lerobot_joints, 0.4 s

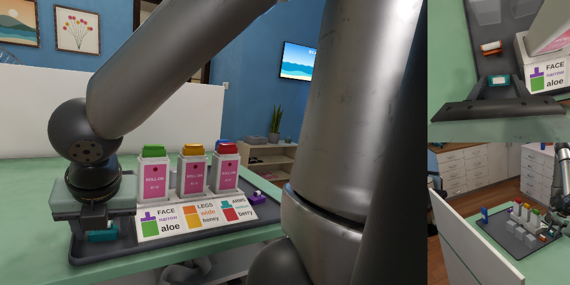R joints -56 -9 -14 144 -45 39 -84, 337 133 22, 44 -16 -88, -35 -94 0, 58. Torso joints 317. Base. Camera -59 220 277, 76 -61 -22, -61 -79 9
{"j1.pos": -55.6, "j2.pos": -8.9, "j3.pos": -14.2, "j4.pos": 144.0, "j5.pos": -44.6, "j6.pos": 39.3, "j7.pos": -84.5, "grip.pos": 53, "t1.pos": 317.1, "forward.pos": 0.0, "left.pos": 0.0, "turn_left.pos": 0.0}

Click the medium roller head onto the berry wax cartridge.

{"j1.pos": -55.7, "j2.pos": -9.6, "j3.pos": -14.2, "j4.pos": 143.7, "j5.pos": -44.0, "j6.pos": 40.2, "j7.pos": -85.3, "grip.pos": 32, "t1.pos": 317.1, "forward.pos": -0.1, "left.pos": -0.1, "turn_left.pos": 0.0}
